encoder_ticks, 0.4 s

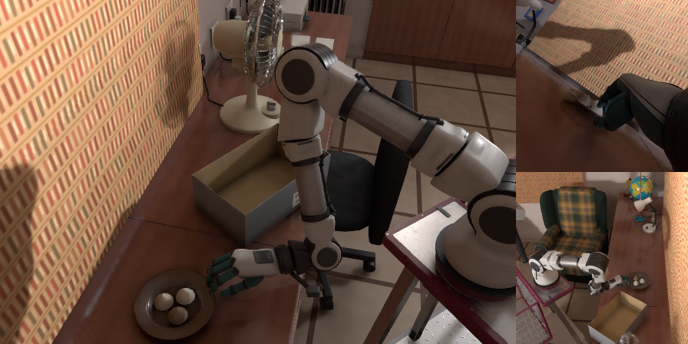R joints 67 69 19 136 -36 -92 -29, 701 -380 752, 69 -24 -68, 65 -23 73, 20, tips 15 29 124, 21 64 125, 4 65 125, -12 65 122. Camera 924 116 1585, -40 -62 -67, -85 52 1
2813,2835,2267,3593,1639,1005,1722,20,15,29,124,21,64,125,4,65,125,-12,65,122

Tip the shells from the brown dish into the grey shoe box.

2798,2840,2280,3557,1660,1029,1735,21,15,28,124,21,65,125,4,64,125,-12,65,122
